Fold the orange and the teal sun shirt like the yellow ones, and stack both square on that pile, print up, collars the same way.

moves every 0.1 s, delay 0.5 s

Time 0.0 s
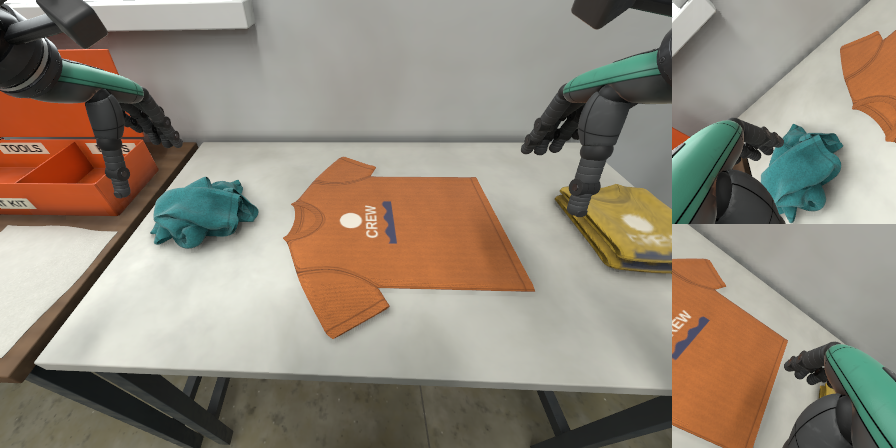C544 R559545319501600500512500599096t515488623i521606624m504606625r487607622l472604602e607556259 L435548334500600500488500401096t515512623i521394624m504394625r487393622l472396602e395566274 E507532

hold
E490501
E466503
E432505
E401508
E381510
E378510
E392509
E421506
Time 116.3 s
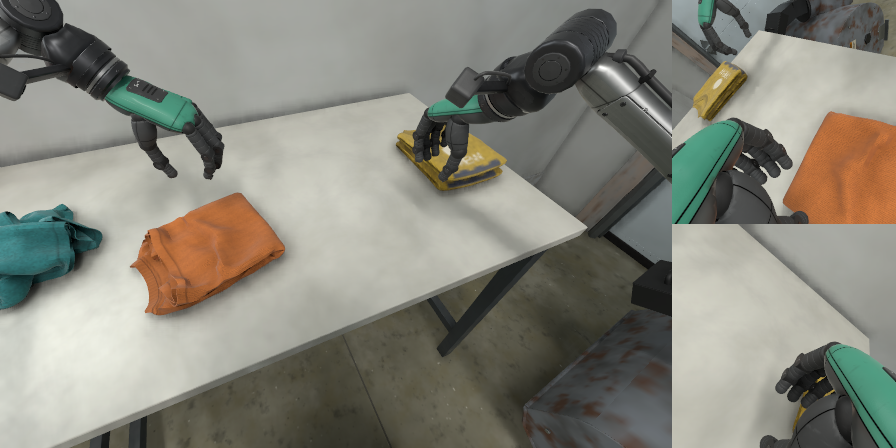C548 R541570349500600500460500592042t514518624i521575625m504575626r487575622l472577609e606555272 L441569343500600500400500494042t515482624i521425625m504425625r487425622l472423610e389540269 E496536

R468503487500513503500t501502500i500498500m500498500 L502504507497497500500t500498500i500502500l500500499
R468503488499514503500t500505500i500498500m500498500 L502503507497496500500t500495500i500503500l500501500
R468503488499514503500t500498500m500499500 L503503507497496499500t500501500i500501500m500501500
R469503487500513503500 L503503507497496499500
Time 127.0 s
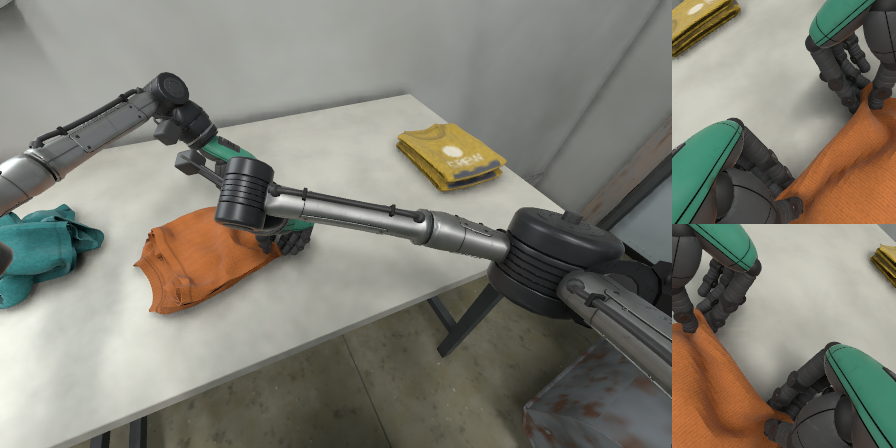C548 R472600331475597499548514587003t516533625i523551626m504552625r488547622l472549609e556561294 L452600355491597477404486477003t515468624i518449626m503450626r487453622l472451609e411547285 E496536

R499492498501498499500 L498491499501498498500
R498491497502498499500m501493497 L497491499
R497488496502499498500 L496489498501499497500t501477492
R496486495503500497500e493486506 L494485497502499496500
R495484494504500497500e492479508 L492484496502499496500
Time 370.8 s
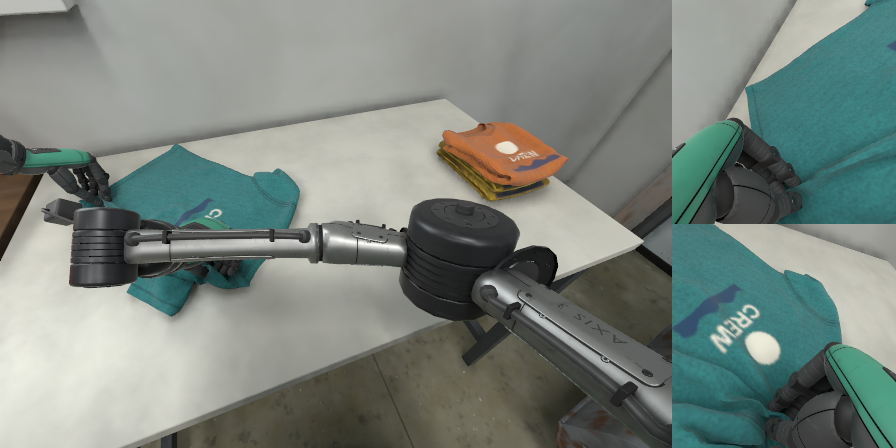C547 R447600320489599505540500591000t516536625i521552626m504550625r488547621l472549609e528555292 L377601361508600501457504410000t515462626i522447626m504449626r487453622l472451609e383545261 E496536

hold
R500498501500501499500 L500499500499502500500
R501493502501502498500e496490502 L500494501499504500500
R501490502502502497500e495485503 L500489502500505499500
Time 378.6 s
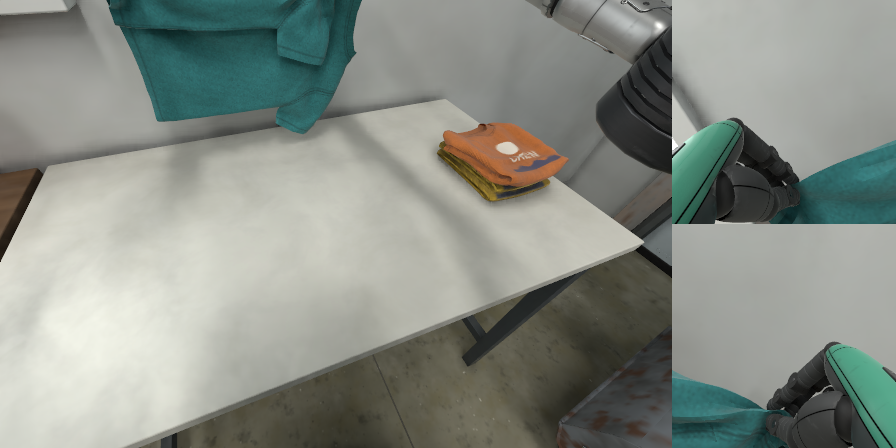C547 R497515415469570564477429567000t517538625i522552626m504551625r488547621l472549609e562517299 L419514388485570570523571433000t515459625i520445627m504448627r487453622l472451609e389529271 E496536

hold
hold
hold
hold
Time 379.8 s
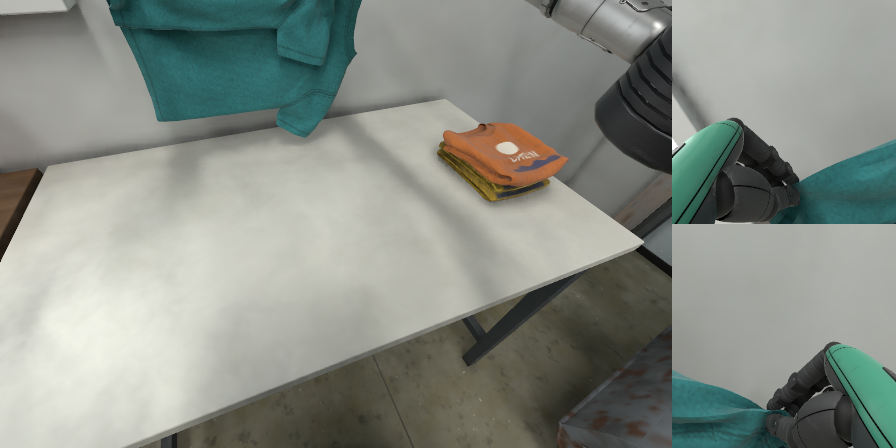C548 R497515415469570564477429567000t517538625i522552626m504551625r488547621l472549609e562517299 L419515388485570570523571433000t515459625i520445627m504448627r487453622l472451609e389529271 E496536

hold
hold
hold
hold
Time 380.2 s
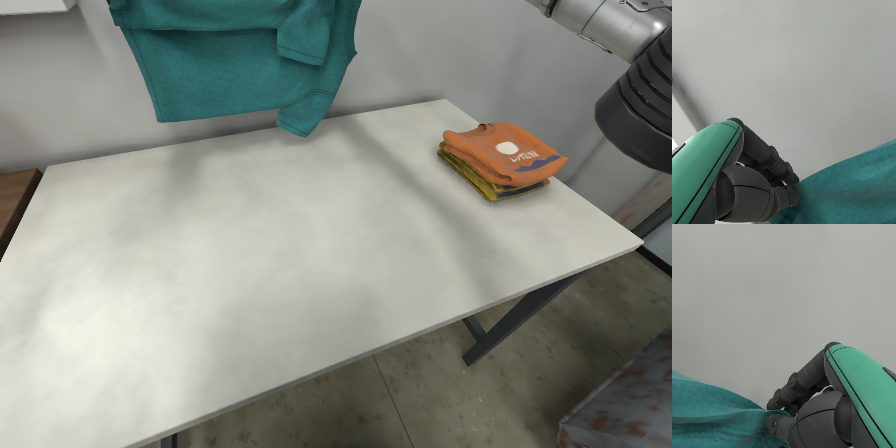C548 R497515415469570564477429567000t517538625i522552626m504551625r488547621l472549609e562517299 L419515388485570570523571433000t515459625i520445627m504448627r487453622l472451609e389529271 E496536

R505503502 L505504503e502498502
R510507505500501500500 L509508507
R513510506 L512509508
R512509506 L512509508
R511509506500501501500 L511509507500501500500
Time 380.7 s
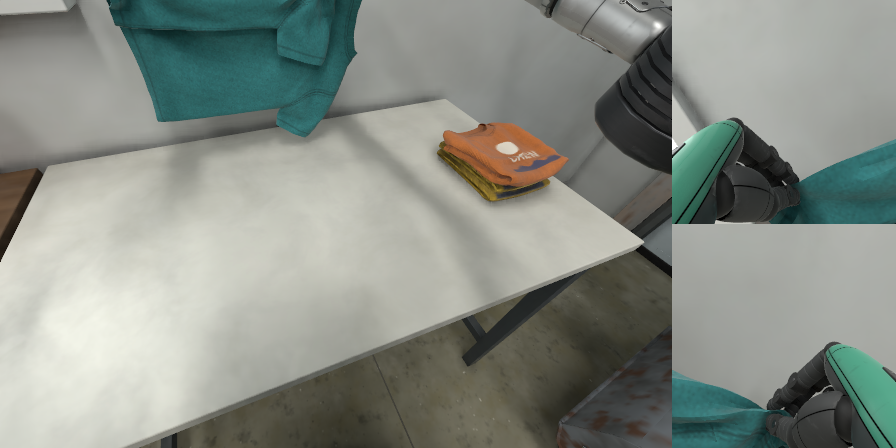C548 R497515415469570564477429567000t517538625i522552626m504551625r488547621l472549609e562517299 L419515388485570570523571433000t515459625i520445627m504448627r487453622l472451609e389529271 E496536

R511509504 L510509505
R512510496e517501498 L511510496
R512511487499500499500 L512511487499500499500
R512511481 L511511482
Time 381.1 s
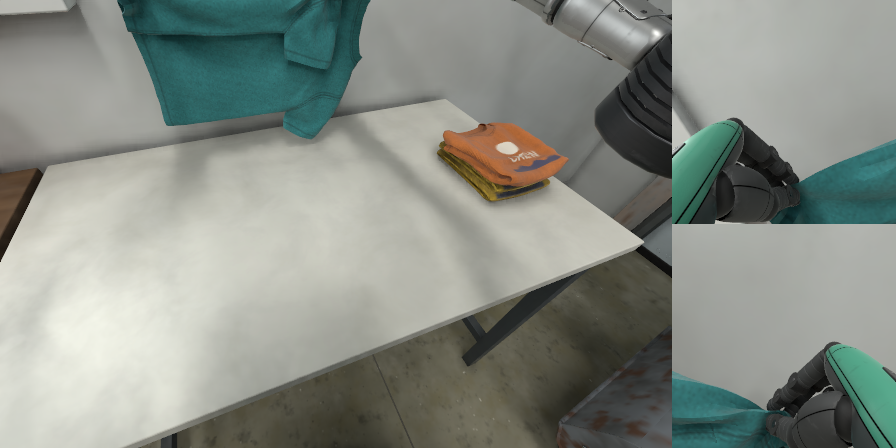C548 R501518417469571564477429567000t517538625i522552626m504551625r488547621l472549609e563519299 L423518391485570570523571433000t515459625i520445627m504448627r487453622l472451609e392529273 E496536

R511510480 L511511481499500500500
R510513481499500500500 L510514481499500500500
R509517481 L509517482498500499500e493503492
R508517481499500499500 L508518482
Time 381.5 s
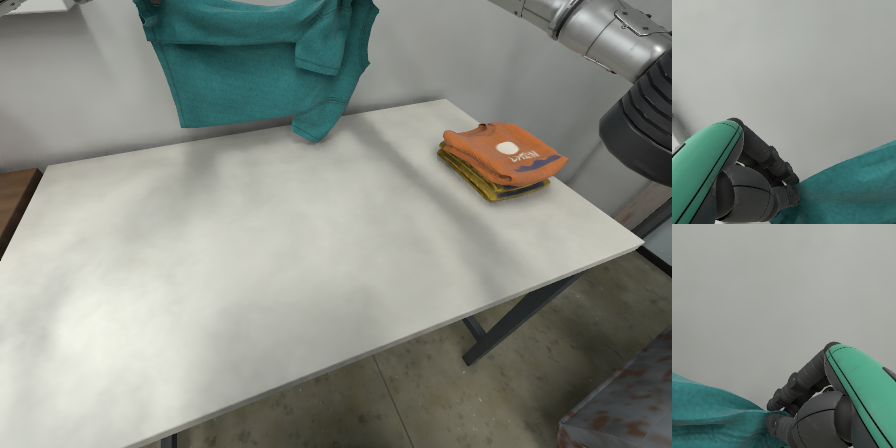C548 R506522417470571564478429567000t517538625i522552626m504551625r488547621l472549609e570520298 L428523391486571569522570433000t515459625i520445627m504448627r487453622l472451609e393531274 E496536

R508517481498500499500 L508516481499500500500
R508517481 L508518481
R508517481 L508517482499500500500
R508517481499499500500 L509518482498500500500
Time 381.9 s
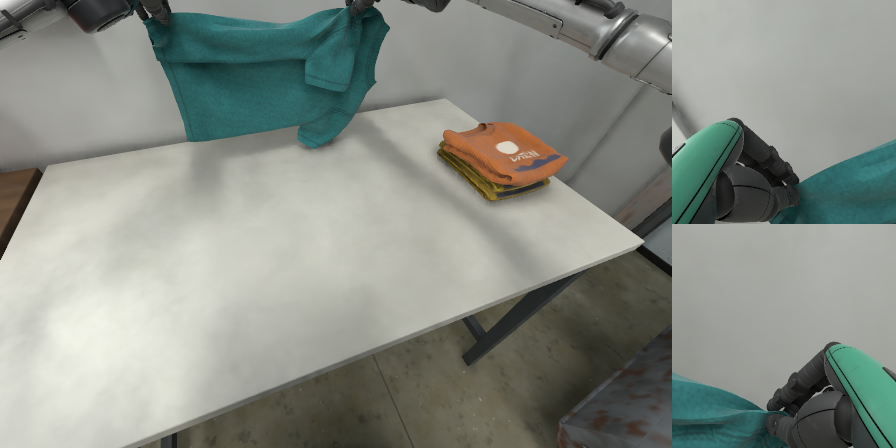C548 R510528409470571563478430568000t517538625i522552626m504551625r488547621l472549609e582524294 L433528383487572568523569432000t515459625i520445627m504448627r487453622l472451609e390534271 E496536

R509517482 L509517481
R509517482499500499500 L509517481499500499500
R508517481498500499500e516505489 L508517482499500499500e496502495
R508517481e516504488 L507517482498500500500
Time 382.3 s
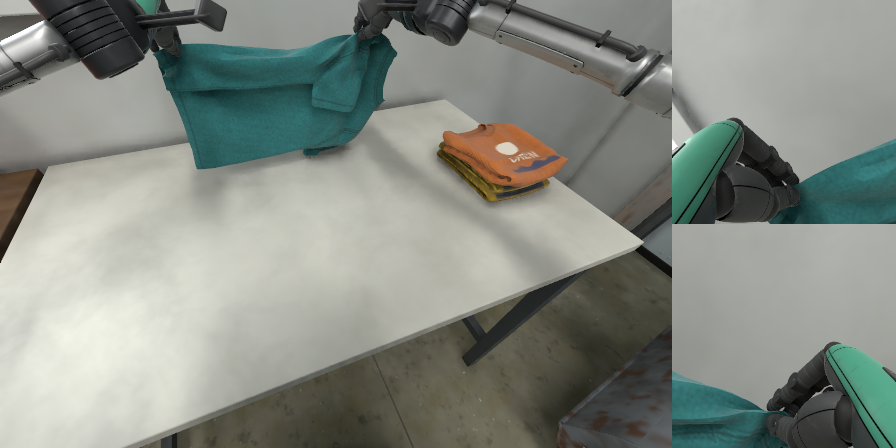C547 R514536401471573562478432570000t517538625i522552626m504551625r488547621l472549609e590530291 L436536376487573568523569431000t515459625i520445627m504448627r487453622l472451609e387537268 E496536

R508517482 L508517481
R508517482499500500500 L509517481
R509517481 L509517481499500500500
R509517481498500499500 L508518482498500499500
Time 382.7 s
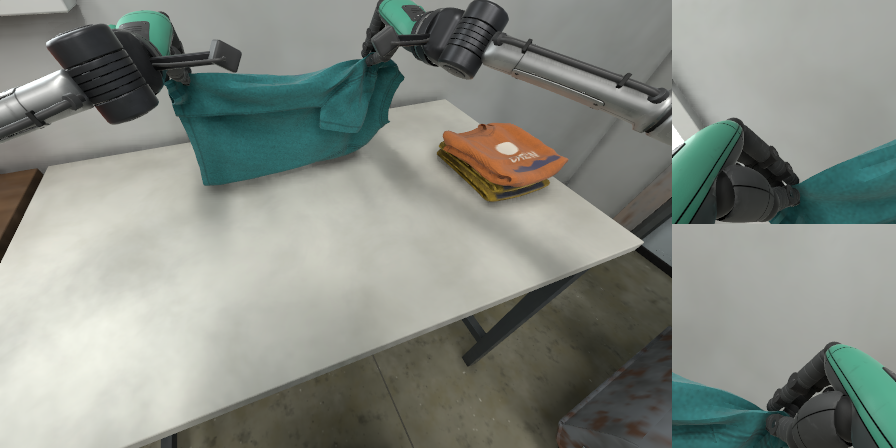C547 R517544393471574561477433570000t517538625i522552626m504551625r488547621l472549609e597534286 L440544367487574566523567430000t515459625i520445627m504448627r487453622l472451609e385539265 E496536

R508519481497500499500 L508518482497500499500
R507519481 L508518482497500499500
R508519481498500499500 L507518482
R508518481497500499500 L507519482498500499500
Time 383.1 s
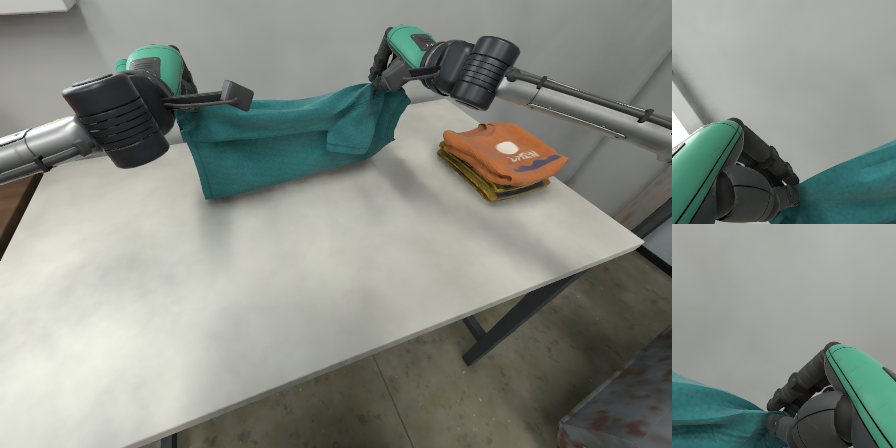C548 R521551385471575560477434571000t517538625i522552626m504551625r488547621l472549609e604537280 L444551359487575565523566429000t515459625i520445627m504448627r487453622l472451609e384541263 E496536

R507518481497500499500 L508519482497501499500
R507518481 L508518482
R508518481498501499500 L507518482498500500500e500504499
R508518481497501499500e510498487 L508518482497500499500
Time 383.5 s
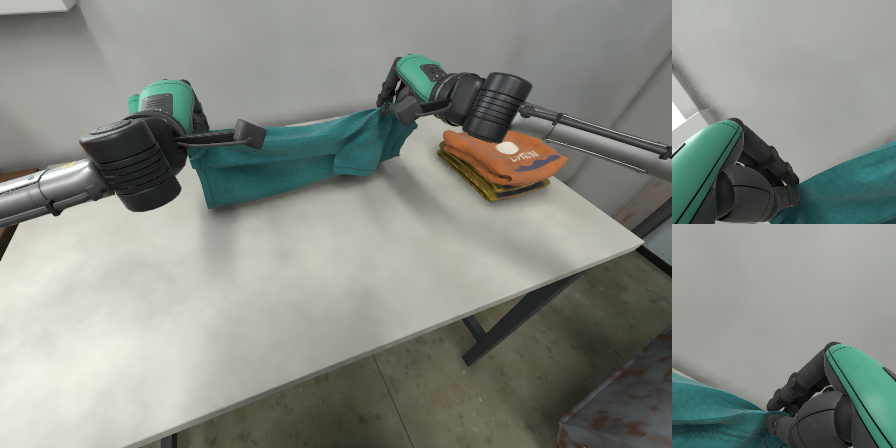C548 R524560377472576558477436573000t517538625i522552626m504551625r488547621l472549609e609540274 L447559351489577563524563427000t515459625i520445627m504448627r487453622l472451609e383544261 E496536

R508519481497500499500 L508518482497500499500
R508518481498500499500 L507519482
R508519481497500499500 L507519483498500499500
R506516484 L506516485497500499500
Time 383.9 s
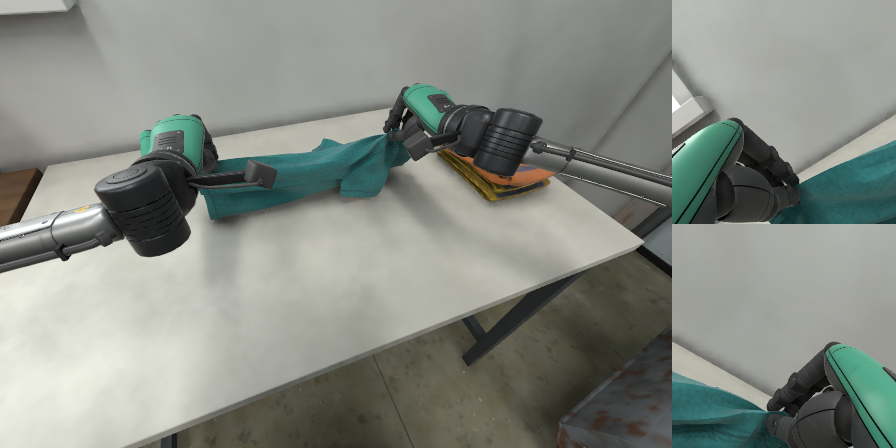C548 R528568368473579556476439575000t517538625i522552626m504551625r488547621l472549609e613542268 L450568343490579561524561425000t515459625i520445627m504448627r487453622l472451609e383547260 E496536

R504514487498500500500 L506513487497500500500
R505513488497500499500 L505513488497500500500
R505512488497500499500 L504513488497500499500
R505512488498500499500 L504512488
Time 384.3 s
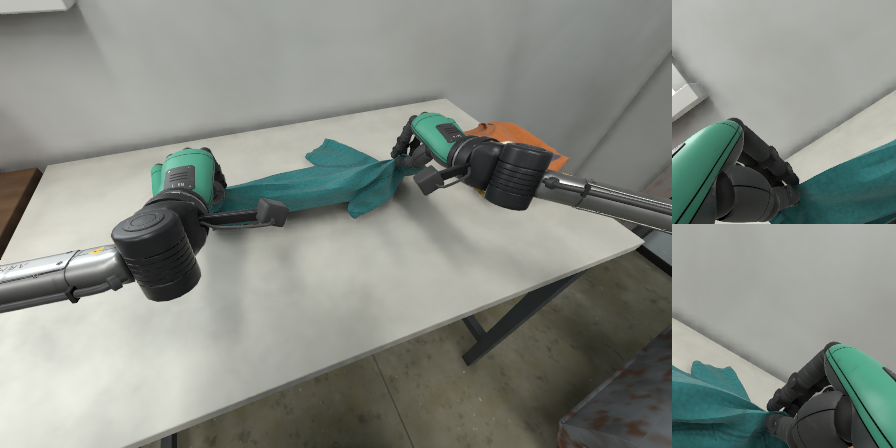C548 R531576360475581553476442578000t517538625i522552626m504551625r488547621l472549609e617542262 L453576336491581558525558423000t515459625i520445627m504448627r487453622l472451609e383550259 E496536

R504513487498500499500 L505512487498500499500
R504513488497500499500 L505512487497500499500
R504512488 L505513488e502503501
R504512488498500500500 L504513489498500500500
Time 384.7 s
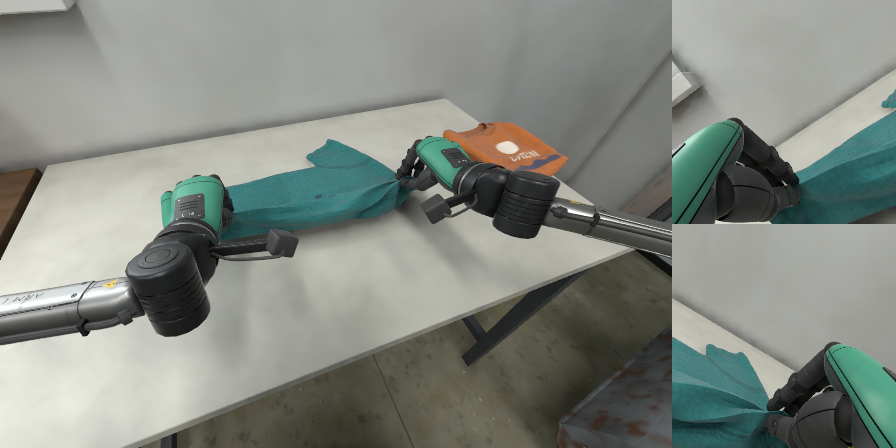C548 R533582354475583550476445580000t517538625i522552626m504551625r488547621l472549609e619542259 L456582330491583554525555420000t515459625i520445627m504448627r487453622l472451609e384553259 E496536

R505512488497500499500 L504511488498500499500
R504510490 L504509489498500499500
R503507492498500500500 L504507492498500500500
R503506492498500500500 L503506493498500500500
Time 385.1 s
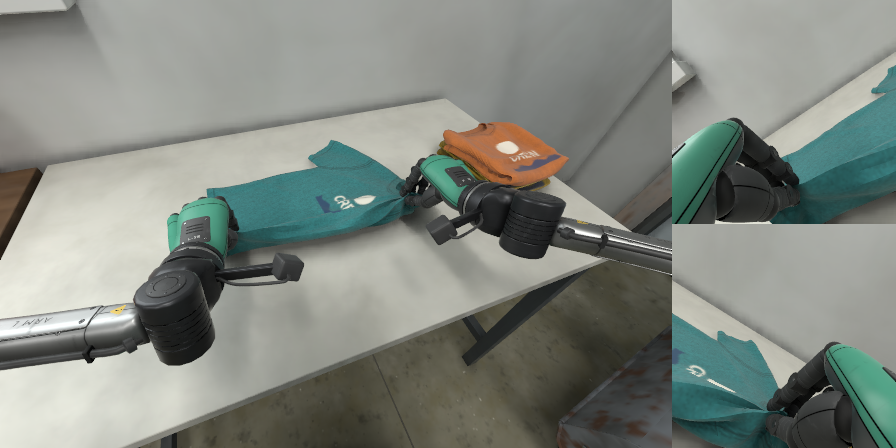C548 R535588349476585547475448582000t517538625i522552626m504551625r488547621l472549609e620543255 L458588324493585552526552418000t515459625i520445627m504448627r487453622l472451609e385555259 E496536

R503506492 L503506493498500499500
R503505493499500499500 L503506492
R502505493498500499500 L502505493499500500500
L501503496499500500500
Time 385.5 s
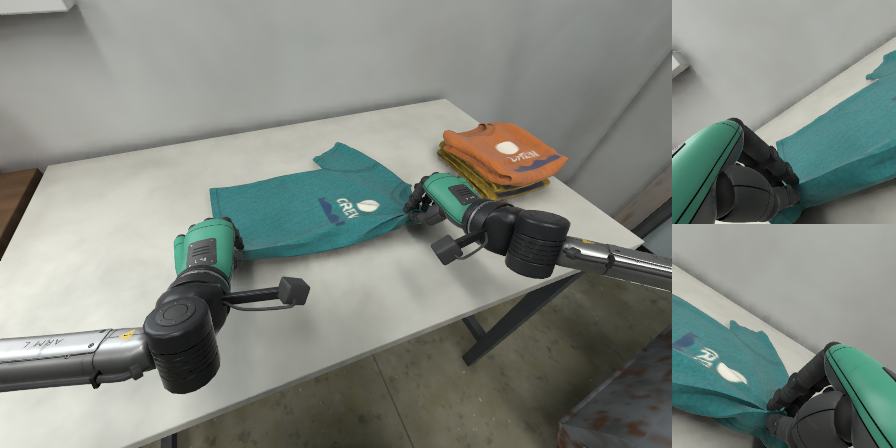C548 R537593344477586545475450583000t517538625i522552626m504551625r488547621l472549609e621543253 L460593320494587549526549417000t515459625i520445627m504448627r487453622l472451609e386557258 E496536

hold
R501500500
hold
hold
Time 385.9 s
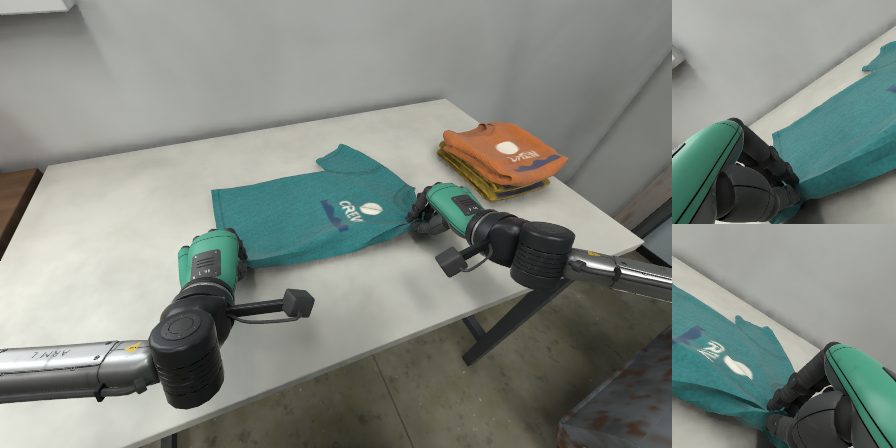C548 R538595341478588543475452584000t517538625i522552626m504551625r488547621l472549609e622542251 L461596316494588547526547416000t515459625i520445627m504448627r487453622l472451609e386559258 E496536

hold
hold
hold
R500499500499500500500t501519493i498489496m500497499r499502501l500502500 L500499499498500499500t502480492i500512495m500505496r500498500l500498500
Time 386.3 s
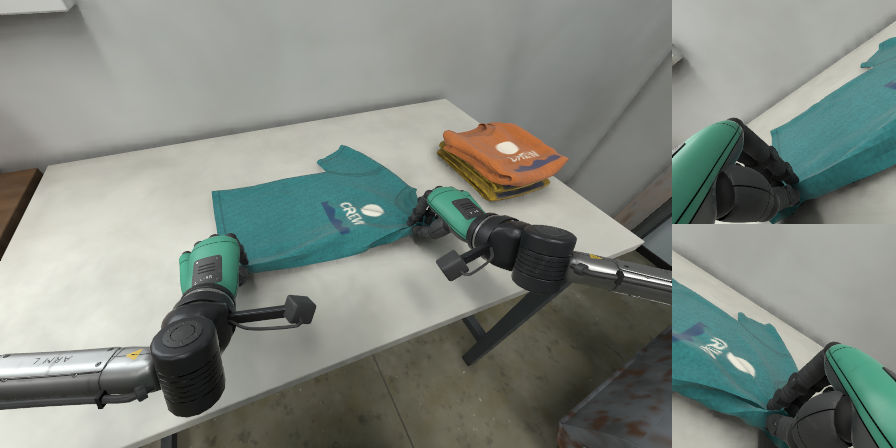C548 R538596340478588542474453585000t517538625i522552626m504551625r488547621l472549609e622542250 L461596316494588547526547416000t515459625i520445627m504448627r487453622l472451609e386559258 E496536

R500499499497499499500t499505497i499502499m500507500r499512501l498511501 L500499499497500499500t501495497i501499499m500495498r499489501l498490501
R500499499496499498500t499490499i499515499m500515500r499521501l499521501 L500499500496500499500t500513499i500491499m500482501r500479501l499478501
R500498500496500498500t499484500i500519500m500520501r500522500l501523500 L500499500496500499500t500520500i500484500m501486500r500477501l500477500
R500499500496500499500t499481500i500519498m500515500l502515499 L500499500496500499500t500523500i499483499m500486500r501485500
R500499500496500499500t500490501i500511499r501507499l501507499 L500498500496500498500t500512500i500490500m500493499r501493499
R500499499496500499500t500497500i500503499 L500498499496500498500i500497499l501498499
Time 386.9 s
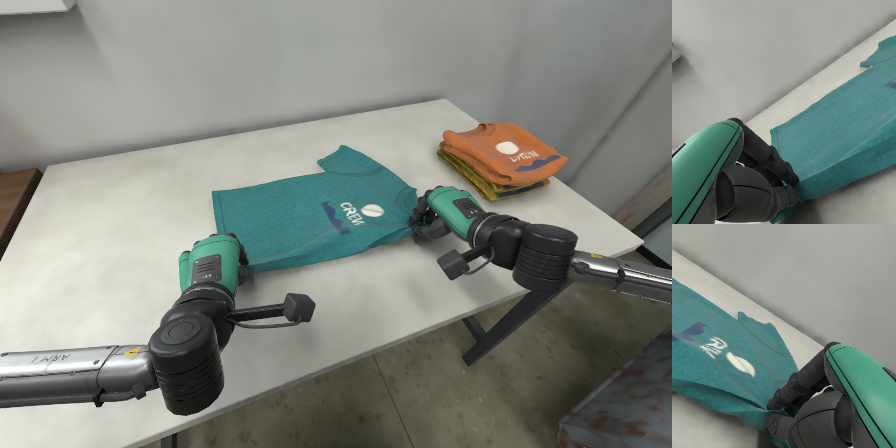C548 R538596340478589540474455585000t516538625i521553626m504552625r487550622l472551609e622542251 L461596315495589545527544415000t515459625i521444627m504447626r487450622l472449609e386559258 E496536

R500498499496500499500l500501500 L500499499496500499500t500499500
R500498500496500498500i500499500 L500499500496500499500
R501499500496499498500 L500499500496500499500
R500499500496499499500 L500499500496500499500
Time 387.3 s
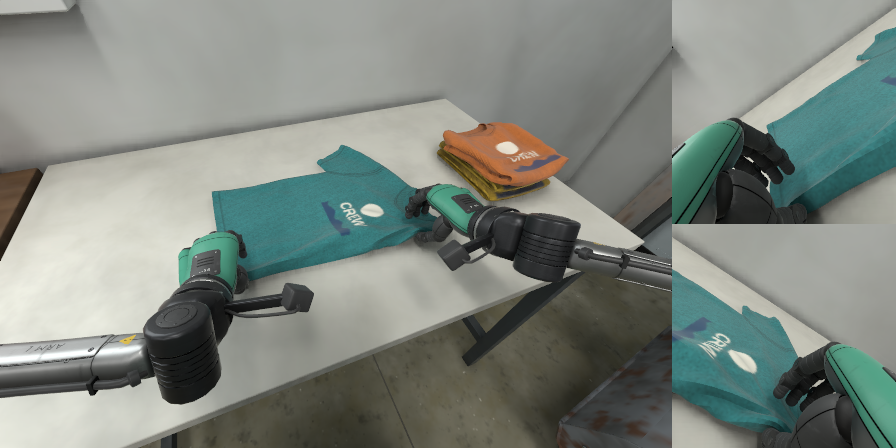C548 R539596339480592534473461588036t515521624i521572625m504571625r487571622l472573609e622541252 L461596315497592539528539412036t515479625i521428626m504430626r487429622l472426610e386558258 E496536

R500498500496500499500 L500498500496501498500
R500494501495500498500 L499495500495501498500
R501491501494500498500 L499491500494500498500e498490504
R500489501494500498500 L500489501494500498500e499490505
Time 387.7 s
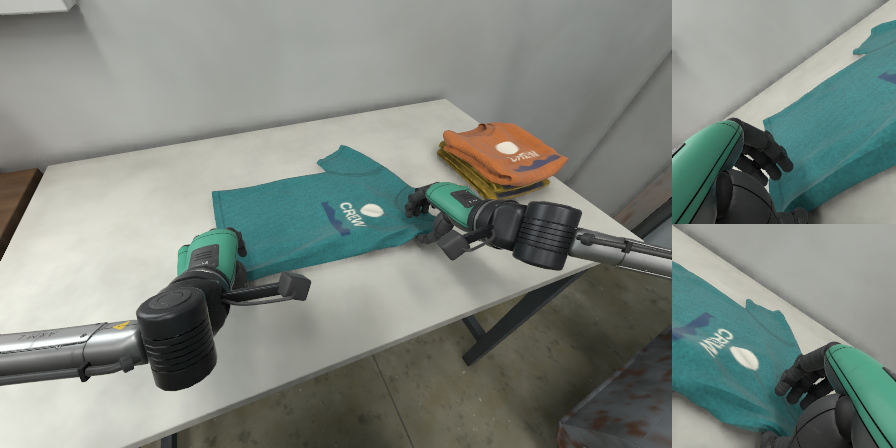C548 R539596339482594529472467590035t515522624i521572625m504572625r488572622l472574609e621540253 L461596315498594534528533410036t515478625i521428625m504428626r488428622l472426609e385557258 E496536

R500489501494500498500 L500489501493500498500
R500489501494500497500 L499488501493500498500
R499489501494500498500 L499488501494500498500
R501487507496500499500e496492509 L495487505496500499500
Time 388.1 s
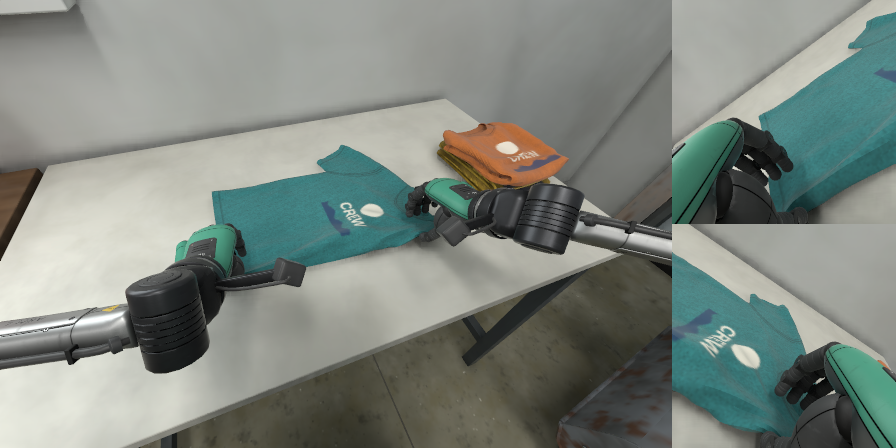C548 R539593339484596521471475592035t515522624i521572625m504572625r488572622l472574609e621539254 L461594315501596526529525408035t515478625i521428625m504428626r488428622l472426609e384554259 E496536

R503485514e496492509 L491486510
R503484516e496497508 L489485512
R502485516e496499508 L488484512
R503485516 L488484512
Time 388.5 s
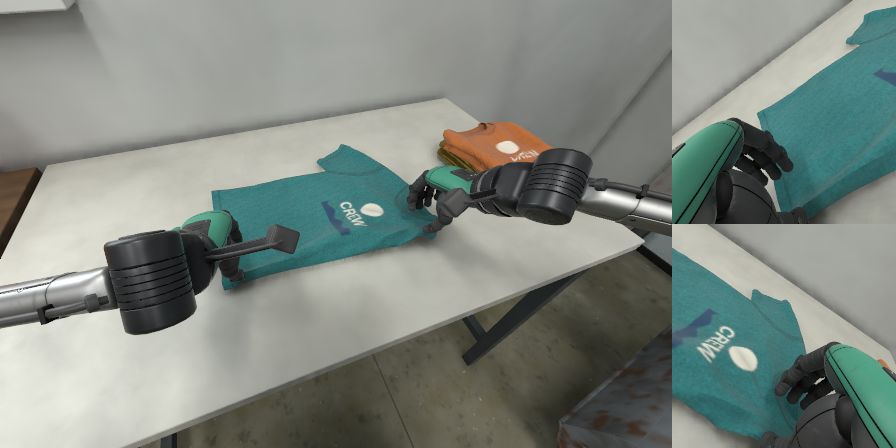C548 R539589339487598513470484594035t515522624i521572625m504572625r488572622l472574609e620538257 L461589315504598517529515406035t515478625i521428625m504428626r488428622l472426609e384551260 E496536

R503484517 L488485512
R503484517 L488485512
R503485515 L489485511
R502491509 L493491506
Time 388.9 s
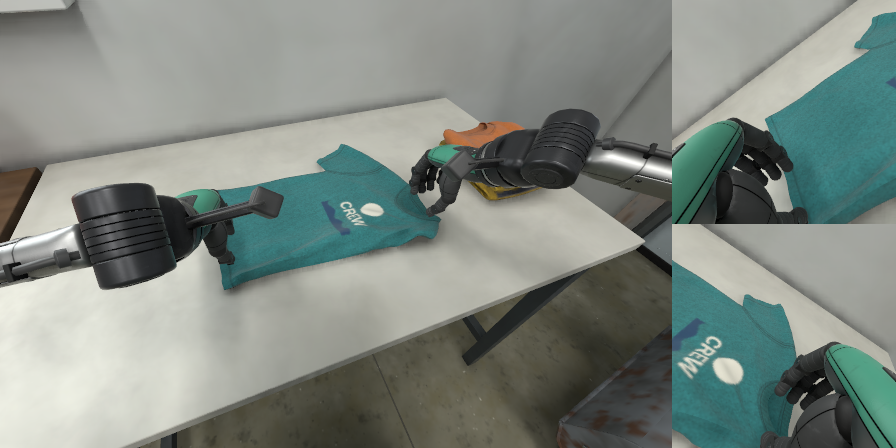C548 R540582345487599511470486594035t515522624i521572625m504572625r488572622l472574609e618536261 L457582319504599515529514405035t515478625i521428625m504428626r488428622l472426609e382547258 E496536

L498497502
hold
hold
R496505507498501499500 L499505508499500500500
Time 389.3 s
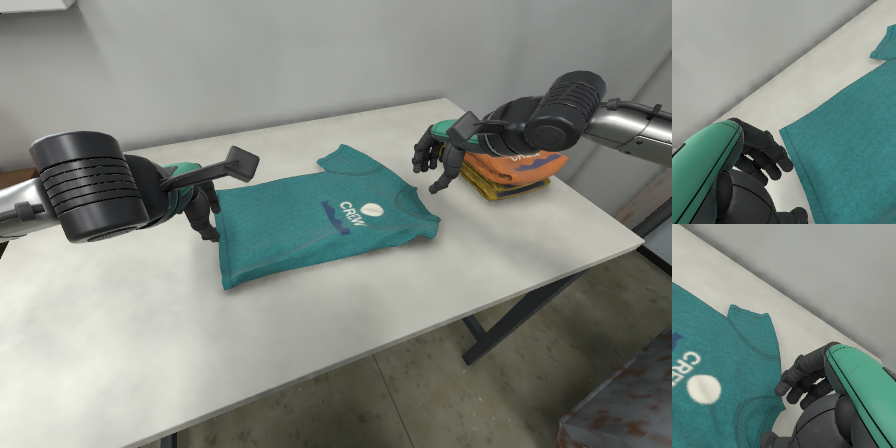C548 R542576352487599511470486594035t515522624i521572625m504572625r488572622l472574609e616534264 L452576325504599515529514405035t515478625i521428625m504428626r488428622l472426609e380544256 E496536

R492510514497501499500 L498510517498500500500
R490513517497501500500 L497513521497501499500
R491512517497501500500 L497512521497501499500
R491511516497501499500 L498511520497501500500
R491511515497501499500 L498512520497501500500e506501508
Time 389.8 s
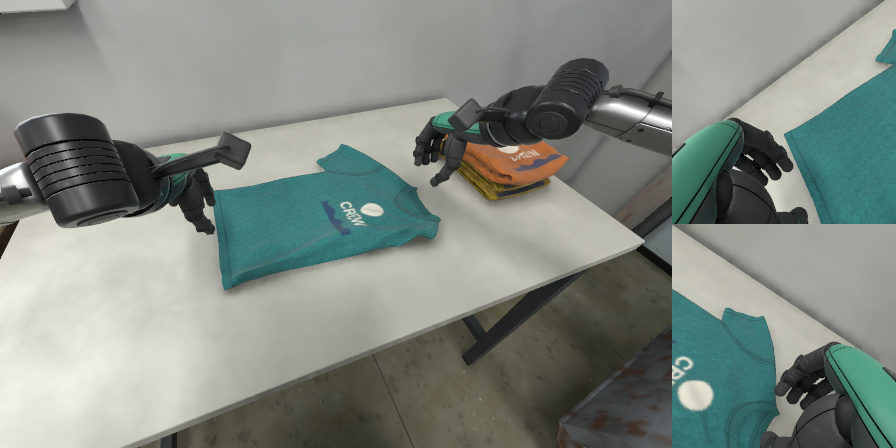C548 R542575354487599511470486594035t515522624i521572625m504572625r488572622l472574609e615535266 L451575326504599515529514405035t515478625i521428625m504428626r488428622l472426609e380544257 E496536

R491512515497501499500 L498512520498500499500
R490512516498501499500 L498511520498500499500
R490513516498501500500 L497513520497501499500
R491512516497501500500 L497512521497501500500
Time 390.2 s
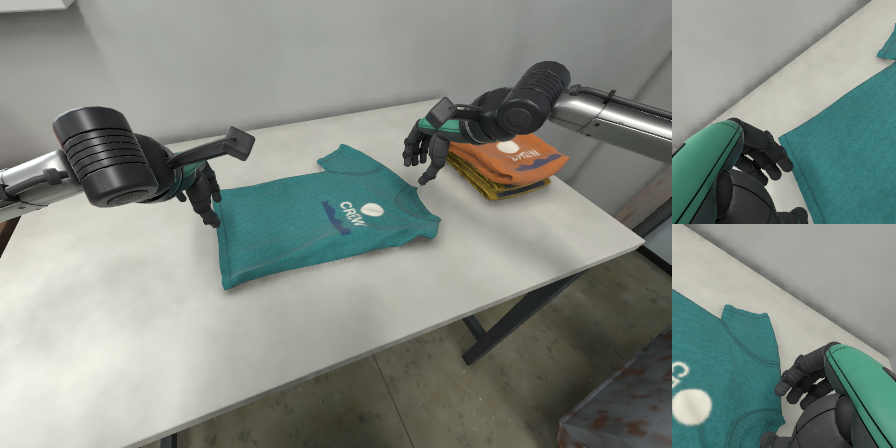C548 R538580361488599506472491596035t515522624i521572625m504572625r488572622l472574609e609536274 L450581334505599511528509405035t515478625i521428625m504428626r488428622l472426609e383546260 E496536

R491511516497501499500 L498511520498501500500
R491510515498501499500 L498510518498500499500
R494506509499500500500 L498507511499500499500
R498502503 L499502504
